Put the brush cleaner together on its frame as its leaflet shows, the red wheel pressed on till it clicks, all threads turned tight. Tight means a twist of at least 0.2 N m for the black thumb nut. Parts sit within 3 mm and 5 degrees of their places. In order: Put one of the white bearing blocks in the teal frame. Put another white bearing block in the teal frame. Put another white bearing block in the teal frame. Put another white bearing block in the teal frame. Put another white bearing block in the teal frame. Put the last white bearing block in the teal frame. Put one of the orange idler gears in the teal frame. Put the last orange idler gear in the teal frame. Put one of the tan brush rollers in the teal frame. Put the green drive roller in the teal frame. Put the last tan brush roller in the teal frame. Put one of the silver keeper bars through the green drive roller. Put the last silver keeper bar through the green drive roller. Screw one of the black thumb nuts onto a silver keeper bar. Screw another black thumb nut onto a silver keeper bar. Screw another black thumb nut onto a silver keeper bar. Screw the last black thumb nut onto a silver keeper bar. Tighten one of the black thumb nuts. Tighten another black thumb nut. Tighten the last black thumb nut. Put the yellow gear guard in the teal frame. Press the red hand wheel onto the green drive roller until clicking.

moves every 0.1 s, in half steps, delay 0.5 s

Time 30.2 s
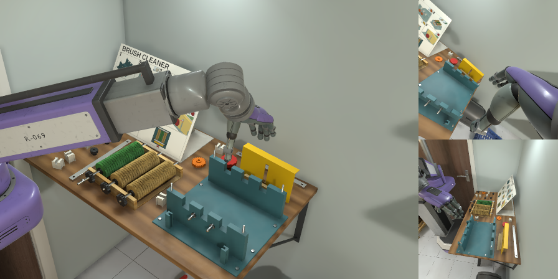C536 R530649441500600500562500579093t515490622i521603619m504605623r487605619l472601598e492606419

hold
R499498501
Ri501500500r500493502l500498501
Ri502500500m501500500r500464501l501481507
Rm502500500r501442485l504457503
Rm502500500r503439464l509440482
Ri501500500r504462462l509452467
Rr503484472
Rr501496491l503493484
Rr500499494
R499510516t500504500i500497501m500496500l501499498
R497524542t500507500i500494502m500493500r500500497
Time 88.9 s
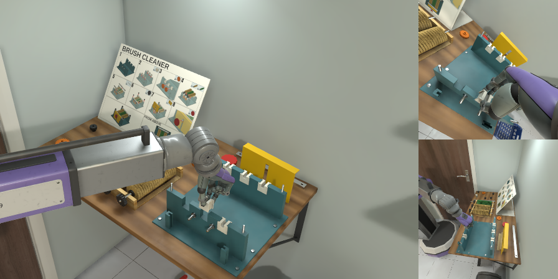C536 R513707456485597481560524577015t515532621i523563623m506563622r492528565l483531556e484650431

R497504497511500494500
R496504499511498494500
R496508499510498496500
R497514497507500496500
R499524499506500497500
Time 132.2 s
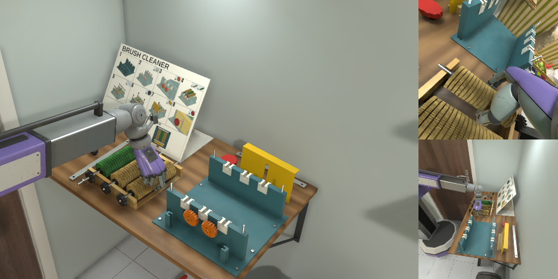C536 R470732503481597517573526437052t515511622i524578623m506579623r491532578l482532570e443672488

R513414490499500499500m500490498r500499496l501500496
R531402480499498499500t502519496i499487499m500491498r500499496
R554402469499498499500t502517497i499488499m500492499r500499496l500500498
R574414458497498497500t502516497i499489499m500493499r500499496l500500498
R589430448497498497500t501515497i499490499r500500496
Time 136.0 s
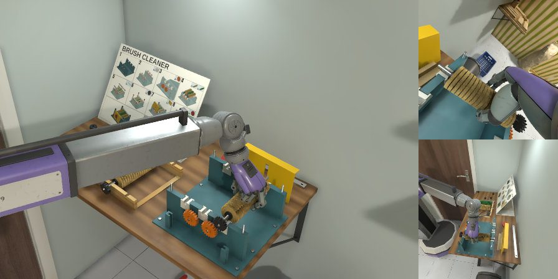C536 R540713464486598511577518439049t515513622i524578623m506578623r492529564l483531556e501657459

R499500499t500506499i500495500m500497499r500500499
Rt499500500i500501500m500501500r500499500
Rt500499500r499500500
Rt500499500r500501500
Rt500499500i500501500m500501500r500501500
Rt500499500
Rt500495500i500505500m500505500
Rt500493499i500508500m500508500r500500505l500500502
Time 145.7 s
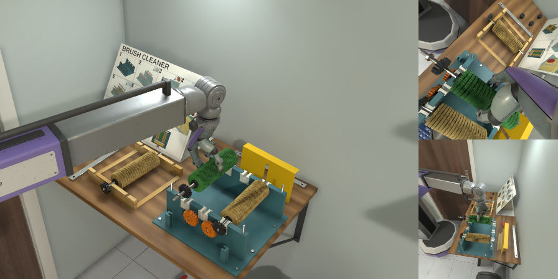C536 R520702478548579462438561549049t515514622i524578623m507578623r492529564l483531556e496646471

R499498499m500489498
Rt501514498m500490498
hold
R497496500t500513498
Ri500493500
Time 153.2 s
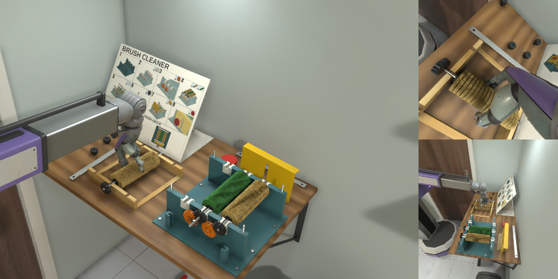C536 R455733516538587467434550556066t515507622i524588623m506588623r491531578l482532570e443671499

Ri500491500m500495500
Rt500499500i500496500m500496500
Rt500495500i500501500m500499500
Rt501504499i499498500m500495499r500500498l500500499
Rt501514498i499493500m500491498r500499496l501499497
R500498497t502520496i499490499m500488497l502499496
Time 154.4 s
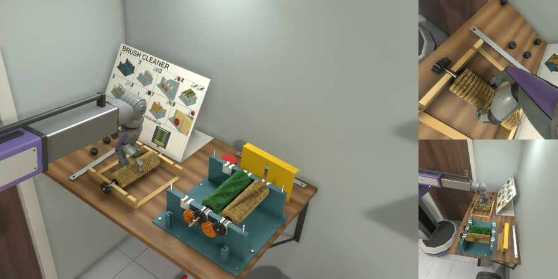C536 R455733516538586467435550556049t515514622i524579623m506579623r492530575l483531567e443671499

R571428460496498496500t501517497i499492500m499489498r500499496l500500498
R591428449494498494500t501515497i500493500m499490498r500499496
R600432445494498492500m500490498r500500496l500501499
R606438442494498492500t501514498l500501499
R606446439493498493500t501517497i499491499m500488497
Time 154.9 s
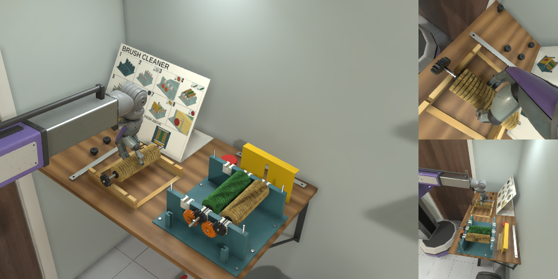C536 R457721515538587467434550556049t515514622i524578623m507578623r492529570l484530560e446659497

R609454439493498493500t501516497r500500497
R610462438493496490500t500514498i499493499m500490498l501500500
R609482439493496490500t500513498
R605506441494498492500t500512498i500494500m500491498r500501498
R586534453494498494500
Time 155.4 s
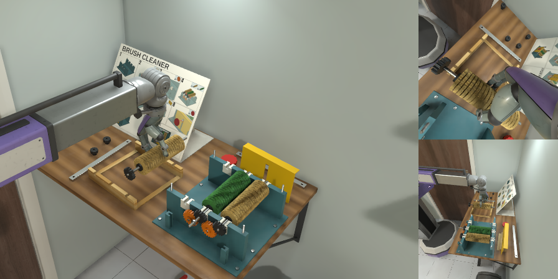C536 R481705502543583465436556553049t515514622i524578623m506578623r492528566l483531557e465646488

R551554472
R517552489499500496500
R501526496t500511498
hold
hold
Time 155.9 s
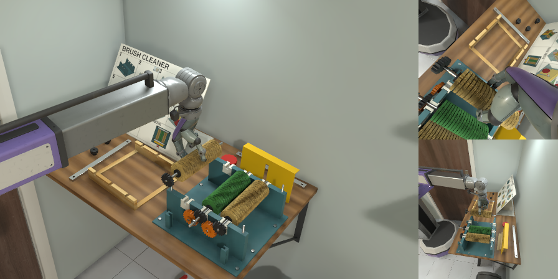C536 R509701487549578461439562548050t515513622i524578623m507578623r492529564l483531556e486645479

hold
hold
R497498500
hold
hold
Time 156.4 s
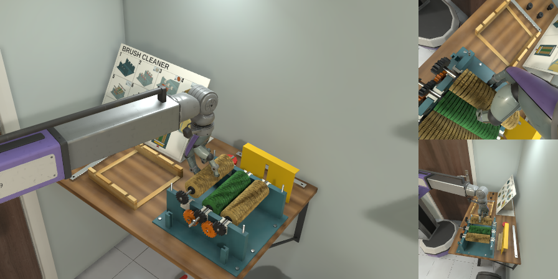C536 R513709485551577460440564547050t515513622i524578623m507578623r493529564l483531556e487651478

hold
R499504499
R499512499501498499500
R499520499
R499522499
R499524499
R499524499
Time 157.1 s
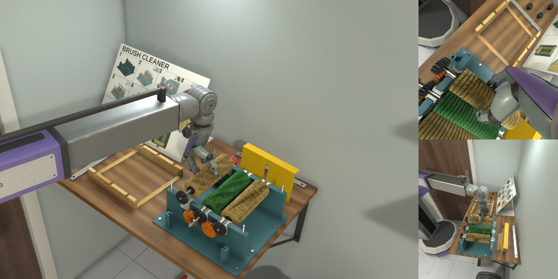C536 R513710485551577460440564547050t515513622i524578623m507578623r493529564l483531556e487652478

R499516499501500499500
hold
Rt501510498i499495499m499492498
Rt501509499i499496500m499493499
Rt501508499l500500501
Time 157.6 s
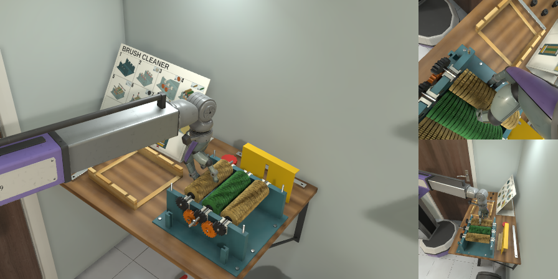C536 R513716485551577461440564547050t515513622i524578623m507578623r493529564l483531556e487657478

Rt500504499i500498500m500497499r500500499
Rt500501500i501500500m501500500r500500501l501500500
R500500497t500499500m500501500r500500501l501500500
Ri500501500r500500499
Rt500499500m500501500r500500499
Ri500502500m500502500
Rt500495500i500505500m500505500r500500501l500500501
Rt500493499i500508500m500508500r499501505l499500506
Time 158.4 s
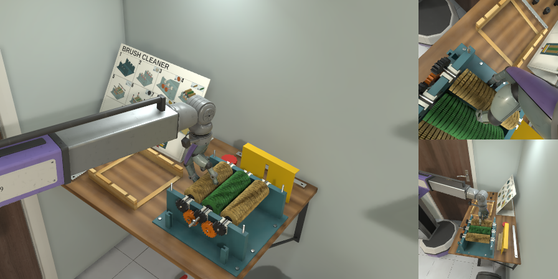C536 R513717485552576462440564547052t515512623i525579623m507579623r493529565l483531556e486658478

Rt500496500r499501506l500499507
Rt500500499l499501509
R493486504t500502500r499501503l500501505
R480468511r499501503l500501503
R477466514r500501503l500501502
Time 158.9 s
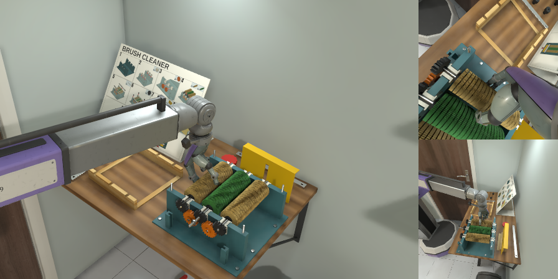C536 R513717485552576462440564548062t515507622i524584623m506584623r493529566l483531558e487658478

R484480507r500501503l500501502
R496494501r500501503l500501502
Rl500501502
Rr500500502l500501504
R497498500500502500500t500502500i499501500m500498500
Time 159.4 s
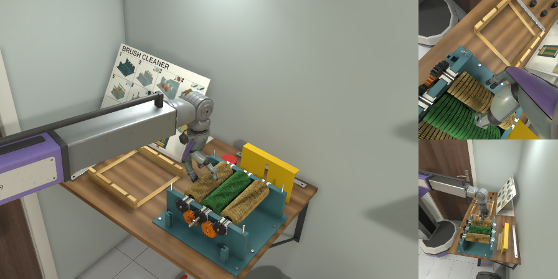C536 R510713487552576462440564547066t515507622i524588623m506588623r491531574l482531566e484655479

R479500510506516497500t500505500i499498500m500495500
R458502523510532493500t500509500i500494500m500492500
R438504534514548489500t500511500i500491500m500490500
R429504540518560487500i500490500m500489500
R425506541521568487500t500505500i500490500m500489500
R426506540523570486500t500504500i500490500m500494500
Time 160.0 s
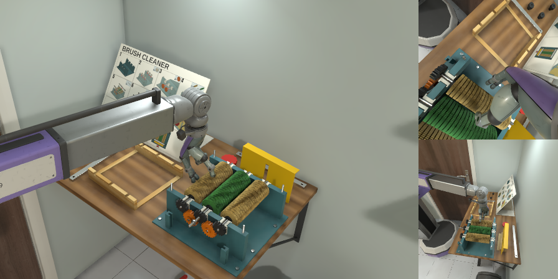C536 R509712488551576461441564549065t515508622i524588623m506587623r492531578l482532570e482654480

R429506540521570484500t500504500i500494500m500495500
R431504538521570484500t500505500i500495500
R435504537523570486500t500503500
R436504535523570486500t500505500
R438506534521570484500t500505499i500497500m500497499l501500500
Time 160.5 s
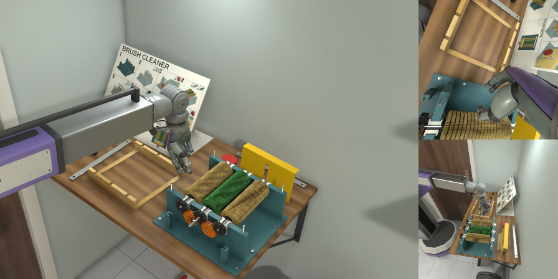C536 R493714497538578450478560577038t515520622i524574623m506571623r492531578l482533570e464656484

R436506532521570484500t500503500i500499500m500500499
R436506532521570484500
R438506531523570486500i500501500m500501500
R438506531523570486500
R435506531521570484500
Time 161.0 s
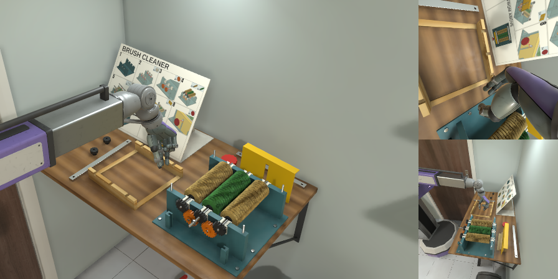C536 R475716507516584448536544582027t515526622i524568623m506568623r492531578l482533570e444658489

R435506531520570486500
R435508531520570486500
R434510532520570486500
R431510535521570484500
R429512534523570486500
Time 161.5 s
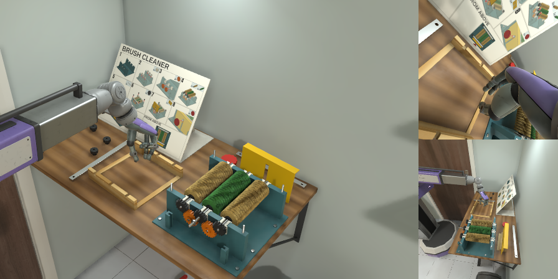C536 R459718516500592460583523551025t515528622i524567623m506568623r492531578l482532570e424662497

R428512535521570487500
R425516535520568486500
R425522535518566487500
R439534527516554490500
R459538518511536494500
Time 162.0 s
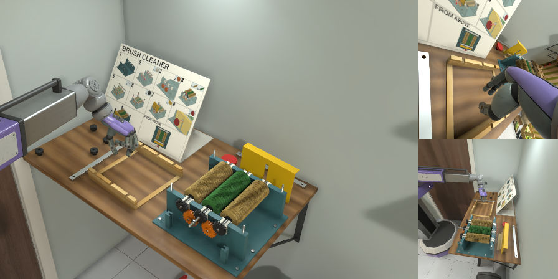C536 R442721525494598480600505496025t515528622i524568623m506568623r492531578l482532570e407666510

R480528508506518497500
hold
hold
hold
hold
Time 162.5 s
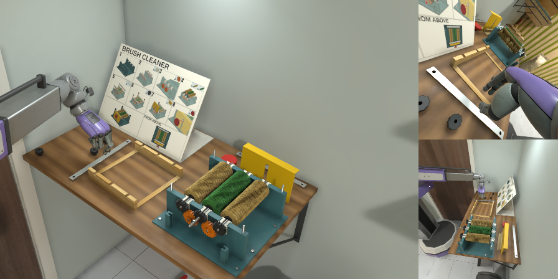C536 R425728534500600498584499446025t515528622i524568623m506568623r492531578l482532570e394674523

hold
hold
R503498497
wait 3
R500514497501502501500
R500530497
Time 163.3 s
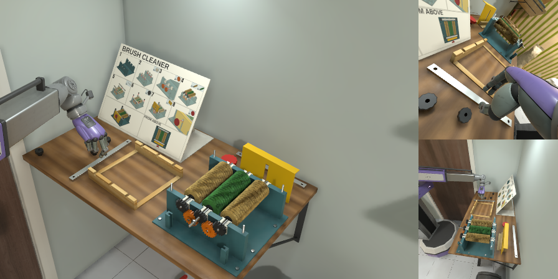C536 R423730535500600500581500442025t515528622i524568623m506568623r492531578l482532570e393675524

R500540497
R501536499
R500524497
hold
hold
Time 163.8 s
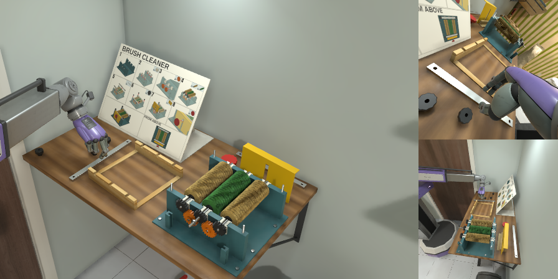C536 R423734535499600500581500441025t515528622i524568623m506568623r492531578l482532570e394678524

hold
Rt499502500i500496500m500499500
Rt499505500i500493499m500496500
Ri500493499m500496500
Rt499506500m500496500
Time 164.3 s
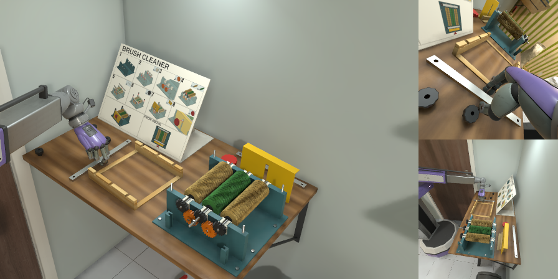C536 R423738535499600501581501441024t516528622i524568623m506568623r492531578l482532570e394682524

Rt499506499i500502500m500496500
Rt500506498i499500500m500499499
Rt501515495i499495499m500495498r500499496l501499498
Rt502522491i498490498m499491496l501499496
R503496497t502523491i499489497m499490496r500499496l502499496
R503474497500498500500i498488497m499489496r500499496l502499496
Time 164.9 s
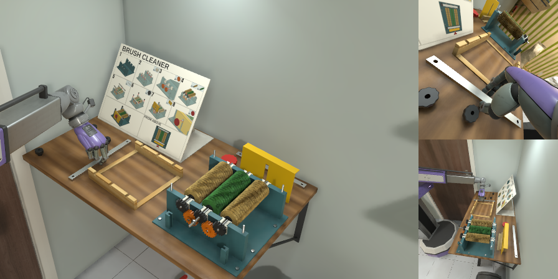C536 R423738535499600501581501441017t515530623i524562623m506562623r492531578l482532570e394682524

R504446496501496499500r500499496l502500496
R514418486501486499500m500489495r500499496l501499496
R528404472500476500500r500499496l501499496
R550404453500468500500t502521491i499490497m500490496r500499496l500500497
R566414439500462500500m499491496r500499496
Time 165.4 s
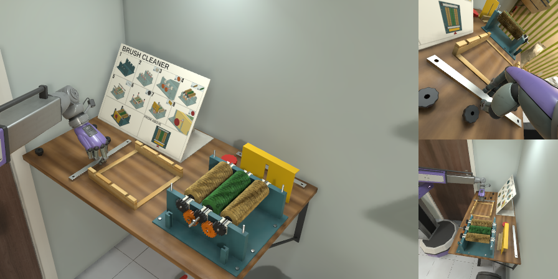C536 R423737535499600500581501441013t515534622i523561623m506561622r492530574l483531565e394681524

R579430426500460500500t502520492i499491497r500499496l500500498
R586440419500458500500t502519493r500500496l500500498
R591450418501456499500t502518493i499492498m499492497l500501498
R593458415500454497500r500500497
R592464414500454497500r500500497
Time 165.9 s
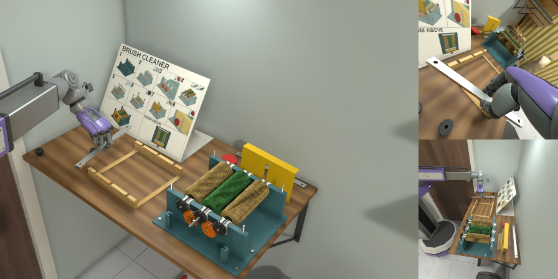C536 R433716527499600501592501460012t515533622i523560622m507561622r492529568l483530560e399662510

R595470411501454499500t502518493
R596476412501454499500t502517494
R596478412501452499500
R598482411501452499500
R598484411501454499500
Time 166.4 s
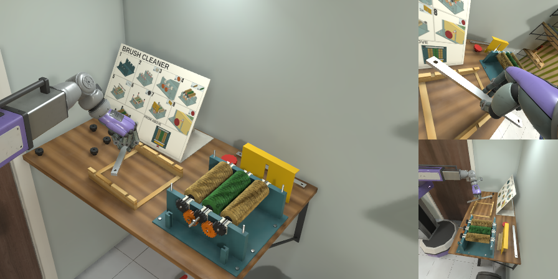C536 R455704507499600500600501498013t515533622i523561622m505561622r492528564l483531557e416652481

R596488412501456499500
R598492411500456497500i499493498m500493497
R598496411500456497500t502517494
R598498411499458499500
R595502414500460500500t502519492i499490497m500492496
